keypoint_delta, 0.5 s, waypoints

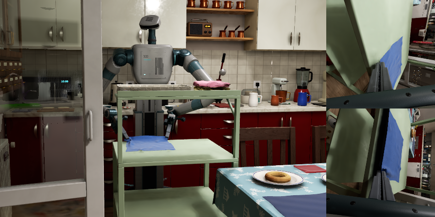R -233 477 2345, 49 52 -70, 11 -83 -55, 2. L 28 478 2399, -18 53 -83, 11 -83 -55, 2. Base. Camera 1301, 0 12 99, 100 -1 0

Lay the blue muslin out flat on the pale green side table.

R497505509502492497501499502 L499506510499499500500492495 B500500500
